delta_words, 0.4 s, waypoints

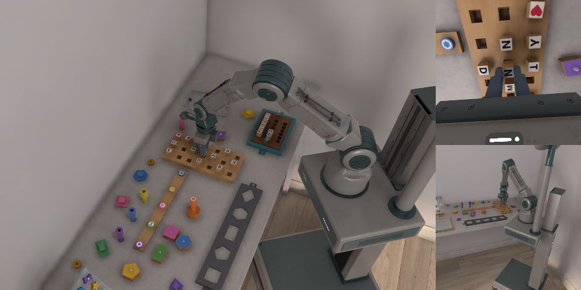R 14 1355 1152, 0 100 0, 35 0 94, 18. Base. Camera 1413, 4 75 66, 100 -5 0

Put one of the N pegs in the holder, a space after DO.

R right 28 up 48 away 17 ccw 15 close 18 B500500500
